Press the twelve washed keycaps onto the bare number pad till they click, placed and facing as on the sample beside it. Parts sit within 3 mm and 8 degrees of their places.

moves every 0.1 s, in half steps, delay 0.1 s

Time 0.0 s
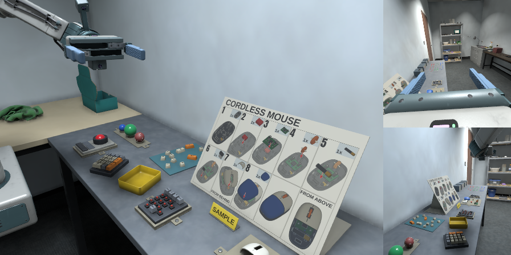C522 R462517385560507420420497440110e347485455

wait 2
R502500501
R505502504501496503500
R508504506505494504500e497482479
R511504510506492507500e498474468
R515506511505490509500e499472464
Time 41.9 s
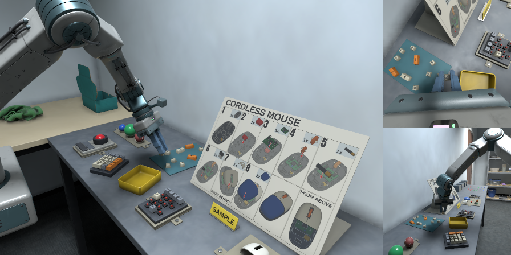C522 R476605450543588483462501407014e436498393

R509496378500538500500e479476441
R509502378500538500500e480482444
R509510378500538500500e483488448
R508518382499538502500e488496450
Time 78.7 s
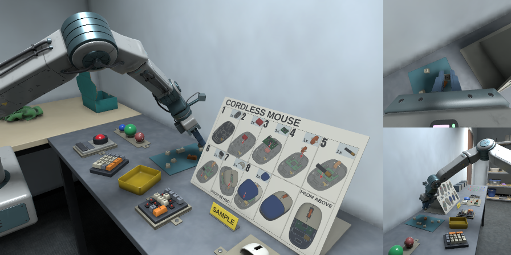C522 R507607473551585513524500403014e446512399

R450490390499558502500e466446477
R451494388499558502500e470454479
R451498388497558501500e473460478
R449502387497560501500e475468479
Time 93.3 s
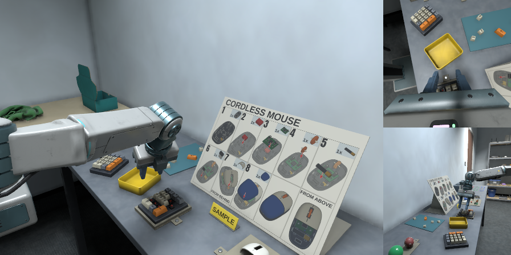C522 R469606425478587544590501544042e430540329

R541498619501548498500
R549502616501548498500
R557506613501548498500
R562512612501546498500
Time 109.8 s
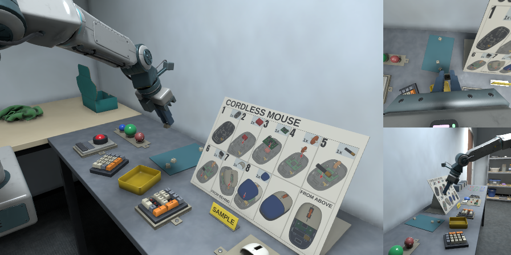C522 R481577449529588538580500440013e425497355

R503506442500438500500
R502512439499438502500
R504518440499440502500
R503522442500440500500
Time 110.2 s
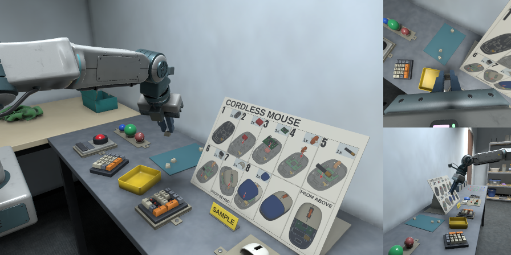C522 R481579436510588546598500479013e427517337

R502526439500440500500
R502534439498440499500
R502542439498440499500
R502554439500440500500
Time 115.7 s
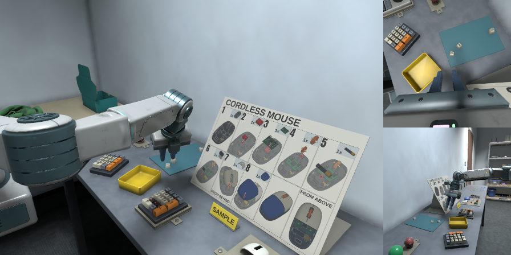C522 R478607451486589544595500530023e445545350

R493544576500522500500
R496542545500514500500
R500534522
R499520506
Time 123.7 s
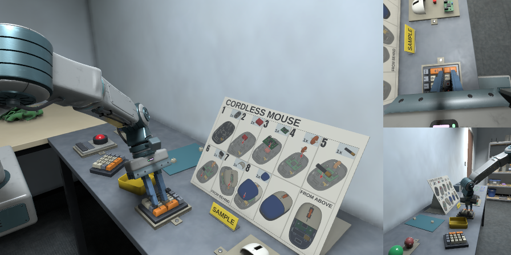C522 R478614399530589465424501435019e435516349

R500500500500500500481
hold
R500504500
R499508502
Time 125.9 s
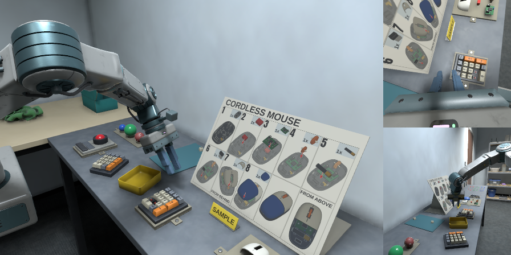C522 R487605427541588476449500414023e442515363

R542498626499456497500e530526572
R539502627501456498500e527530573
R541504628501456498500e524532576
R542508626502456496500e522536575
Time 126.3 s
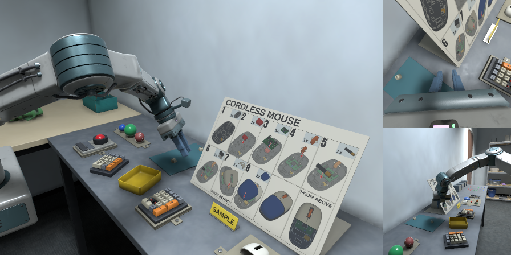C522 R496605454548587489478500402023e448521378

R542512626502456496500e518542573
R540520625502456496500e517548577
R537526622502458496500e513552575
R532532604502464496500e509552564
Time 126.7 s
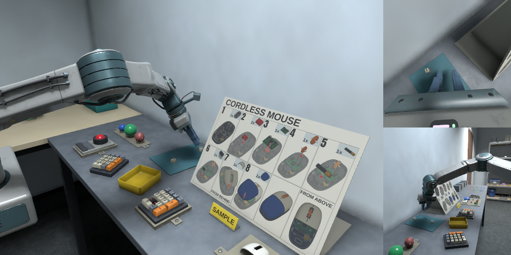C522 R505608480550586505510500400023e453529395

R526536581501472498500
R518534551501482498500
R509530527501490498500
R505520509
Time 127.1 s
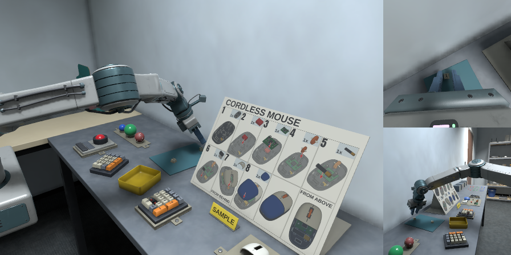C522 R509615496549586513527500404023e454539407

hold
hold
hold
hold
R498514499
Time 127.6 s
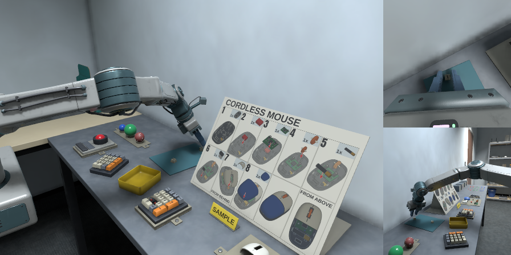C522 R510617496550586514528500404023e454541408

R498526499
R498528499
R500520500
R500510500
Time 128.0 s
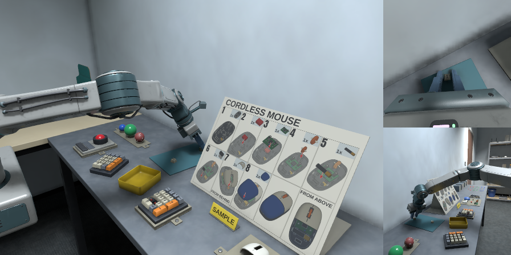C522 R510622496550586514528500404023e454543408

hold
hold
R500500500500500500497
R500500500500500500496
hold
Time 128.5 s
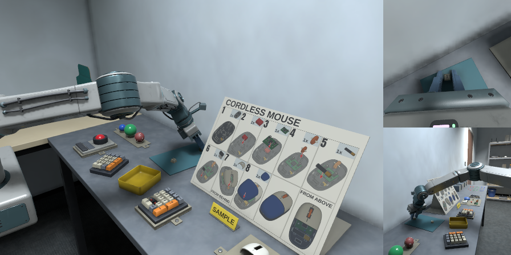C522 R510622496550586514528500404021e454543408

R500500500500500500497
hold
R500500500500500500497
hold
hold
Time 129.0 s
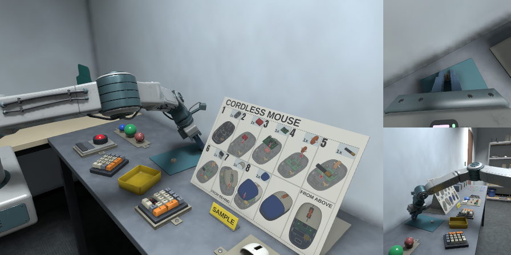C522 R510622496550586514528500404015e454543408

R500490500
R500474500
R498468499500500500496
R498476499500500500509
R500488500
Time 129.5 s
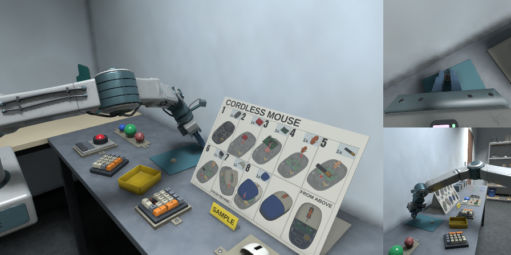C522 R509618496550586514528500404014e454540408

hold
hold
hold
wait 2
R495482487500498500500
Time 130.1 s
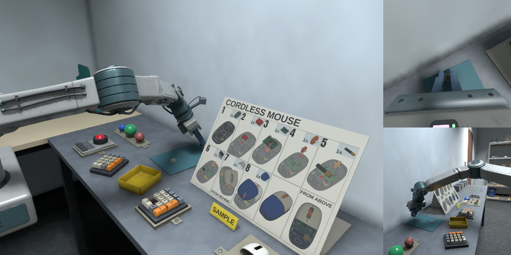C522 R510617496550586514528500404015e454540408

R489466472500496500500
R479458446500492500500e500464431
R467464425500490500500e497462408
R459468401502486501500
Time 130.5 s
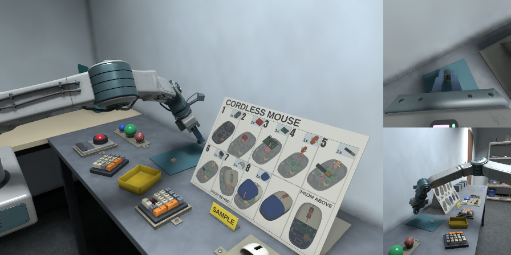C522 R506610488549585516532500405015e454533395

R451474384499484502500
R448482376499482502500e468456367
R447488375499482502500e459466368
R447494373499482502500e449472369
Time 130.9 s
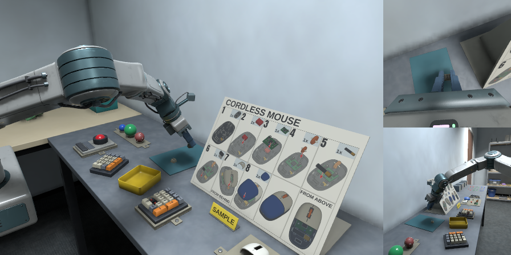C522 R498605468548585521541500409015e450525375

R447498375500482500500e438472373
R447504375500484500500e430476378
R447506375500484500500e421480383
R447512375499482502500e412486387
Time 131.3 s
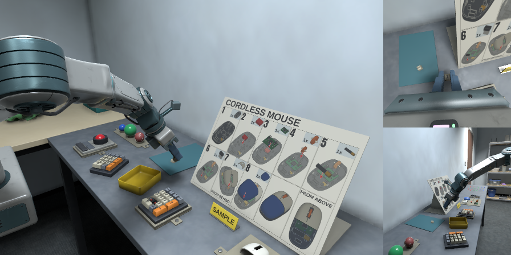C522 R485605439544585527553499415015e433518343

R449518378499482502500e409488399
R456524397501486503500e417496418
R465528419500490500500
R477528447500492500500
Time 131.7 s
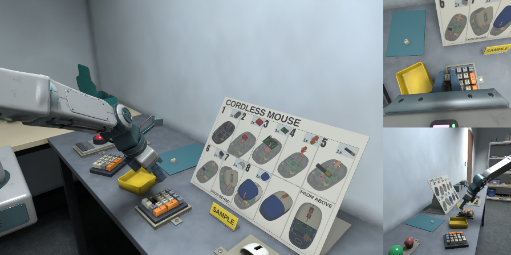C522 R476608417541586532562500421015e419517328

R486526469
R495518487
hold
hold
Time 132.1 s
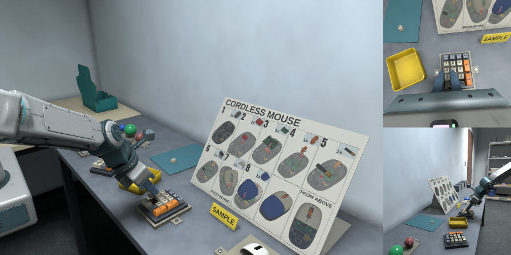C522 R472613409540586533565500424015e413519322

R500500500
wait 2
R499508502500498500507
R499514502500498500492
R501516503
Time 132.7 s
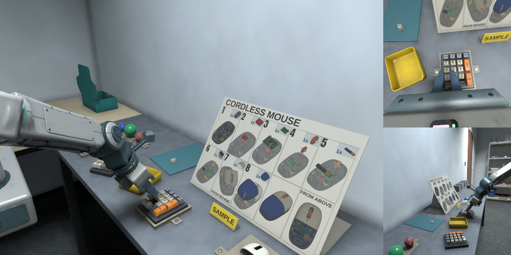C522 R472615409539586534565500424014e413520322

R500514500500500500504
R500514500
R500516500
R500520500e509528495
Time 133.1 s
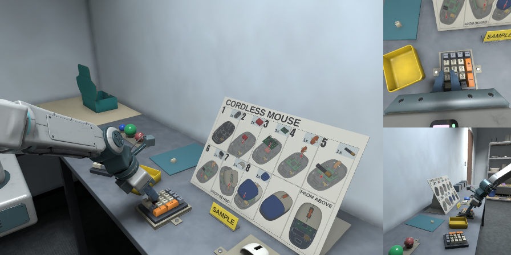C522 R472617410540585534565500424014e415522322

R500524500
R502526501
R502526501498502504500
hold
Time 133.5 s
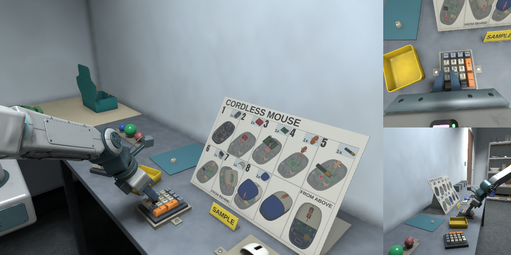C522 R472617410541585534565499424014e415525321

hold
R503514499
R503504499
R502500501
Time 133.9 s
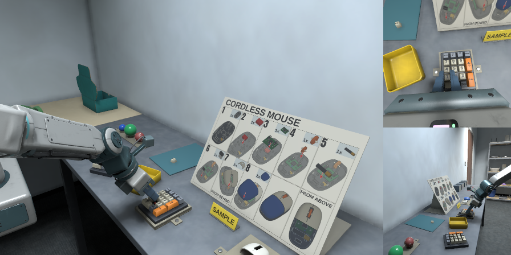C522 R472617410540585534565500424014e415524321

R502500501499500502510
R502500501500500500508
hold
hold
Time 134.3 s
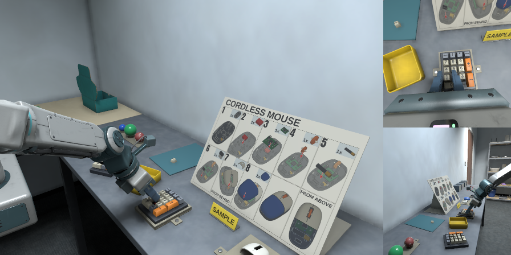C522 R472617410539586533565500424022e415523322

R499498502
R499482502
R501464507500498500500
R505452531500496500500e505460527
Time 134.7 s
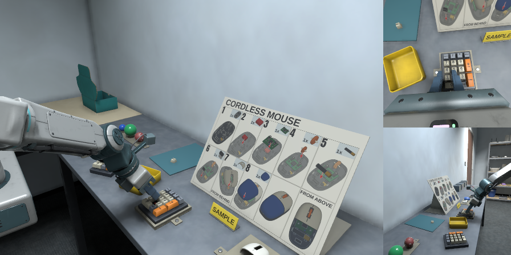C522 R472615410539586533565500424022e414522322

R510454562499492502500e529468542
R514464591497490501500e553480561
R517474608497488501500e569490575
R517486617499486502500e575504580
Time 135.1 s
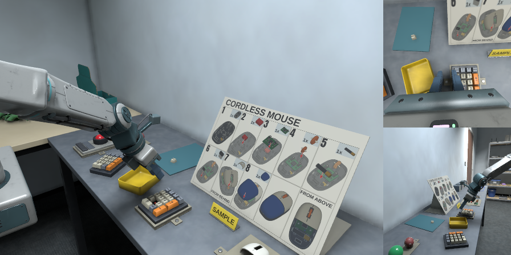C522 R475606424537586535569499428022e420514330

R518494620499486502500e575512584
R518502620499486502500e572520590
R518508620497486501500e567526592
R518518615497486501500e562534594
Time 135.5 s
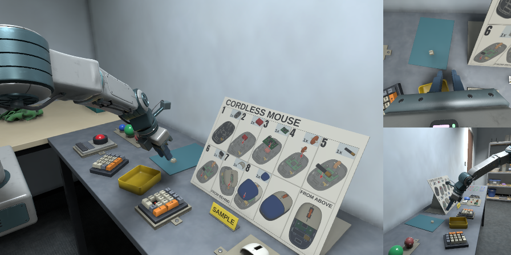C522 R479605449532587537576500435022e435516348

R516528610499488502500e555540593
R513536593499490502500e545540581
R510540571500492500500e534540563
R505538540500494500500
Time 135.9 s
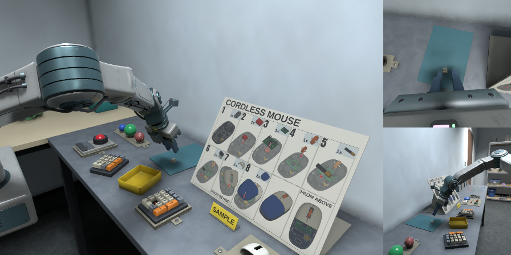C522 R482612471527588538581500442022e447524367

R502530519
R502518505
hold
R501502498
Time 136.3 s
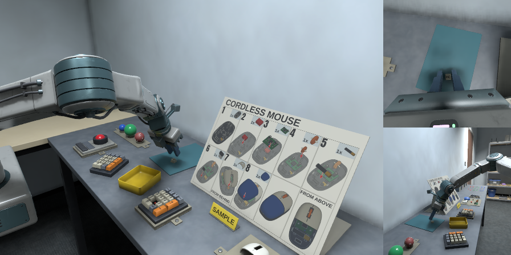C522 R483617475526588539582500443022e450529373

hold
hold
hold
R500510500
R500522500
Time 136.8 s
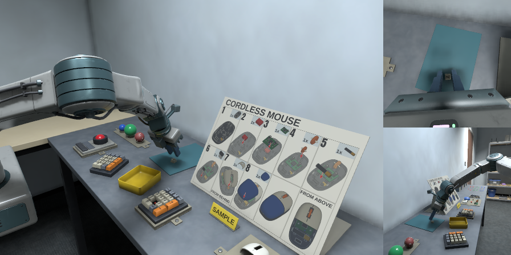C522 R483617474527588539582500443022e450529373

R500524500
R500516500
hold
hold
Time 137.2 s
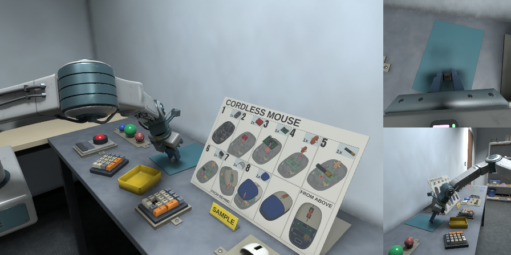C522 R483621474527588539582500443022e451532373

hold
R500500500498500499497
R500500500498500499496
hold
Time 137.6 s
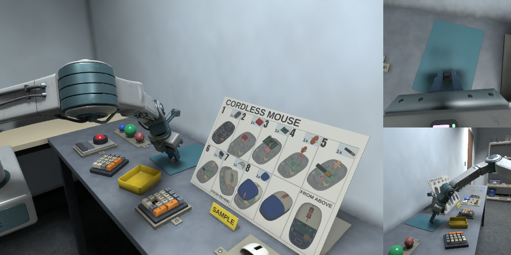C522 R483621474527588538582500443018e451532374

R500500500500500500497
hold
R500500500500500500497
hold
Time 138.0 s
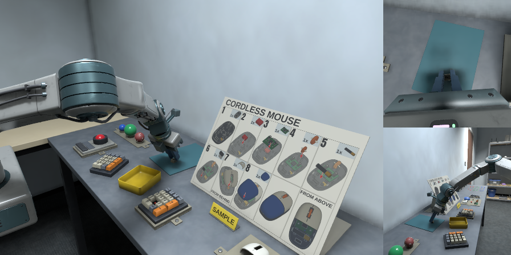C522 R483621474527588538582499443013e451531374

hold
R500492500
R500476500
R500468500e494486490
R500474500e495492491
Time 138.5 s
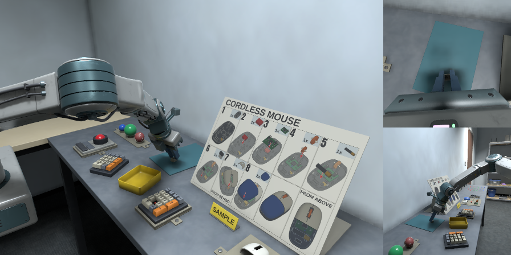C522 R483619474527588538582499443013e451530374

R500488500e498496495
Re499496497
hold
hold
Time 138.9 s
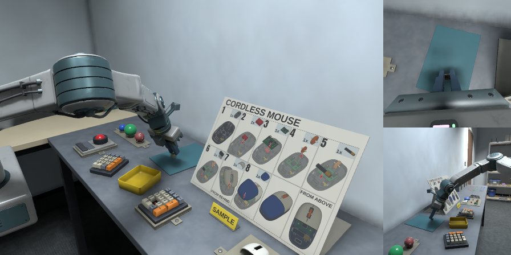C522 R483616474527588538582499443013e450529373

R500484491500506500500
R498470481500514500500
R497464463500526500500
R495468449500538500500
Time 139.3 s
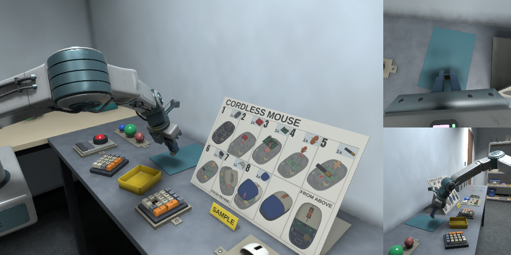C522 R483612472529588537578500438013e449526372

R497472437501548498500e476460471
R494478429500552500500
R494484424500556500500
R495488422500558500500
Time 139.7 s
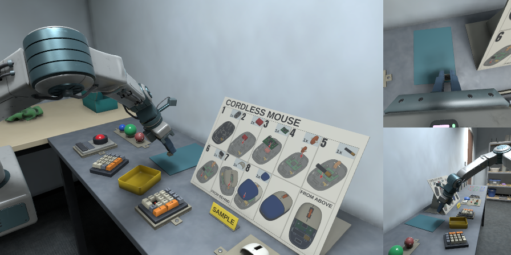C522 R482607458540588525553500415013e444518366

R494492424500558500500e481478480
R495494422500558500500e483484481
R492496423500556500500e484484483
R492498423499556502500e485482486
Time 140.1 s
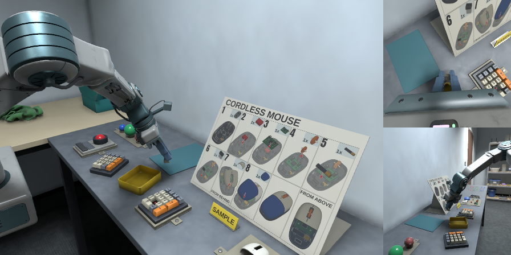C522 R480605442547588507514500401013e440512362

R492502423499558502500e487486490
R493504421500558500500e487488490
R490506422500558500500e490492489
R490506422500558500500e493496488
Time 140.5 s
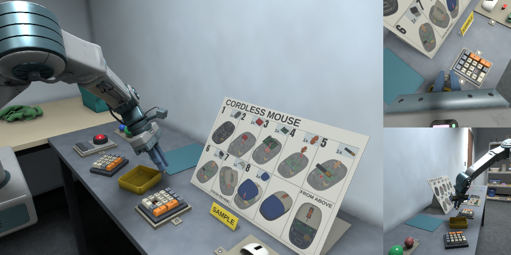C522 R478605424545588486468501405013e436509358

R490510424497556501500e493500486
R489514426497554501500e495504487
R492520434500548500500
R493522446500540500500
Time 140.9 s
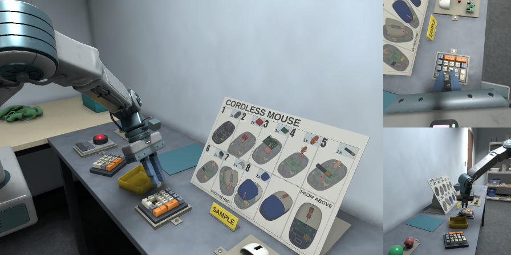C522 R476608408536588469434501425013e435509355

R495522464500528500500
R496520480500516500500
R497516492500508500500
R499508497
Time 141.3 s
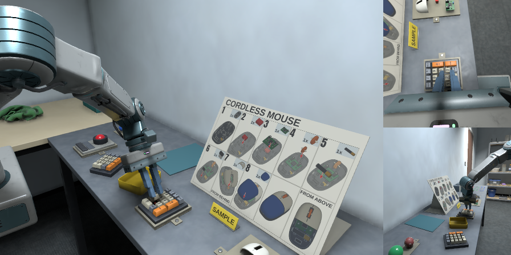C522 R475612403532588465424501435013e435511354

hold
hold
R500500500
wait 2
R500506500
R497514501
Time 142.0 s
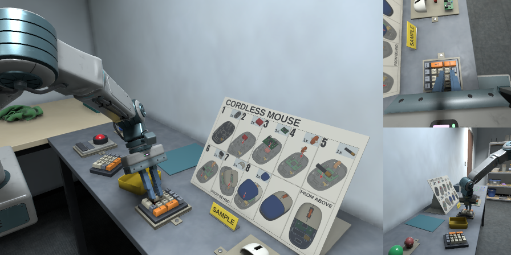C522 R475613403531588464424501435013e436512354

R499514502
R500508500
R501504498
R498502499500500500505
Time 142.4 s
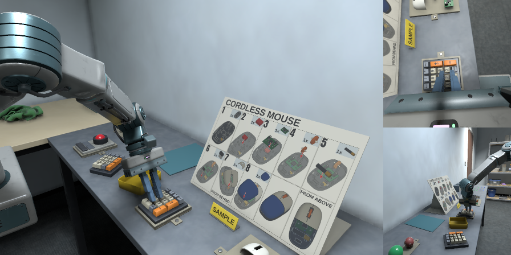C522 R475615403531588464424501435013e437513354

hold
R500500500
hold
hold
R500496500
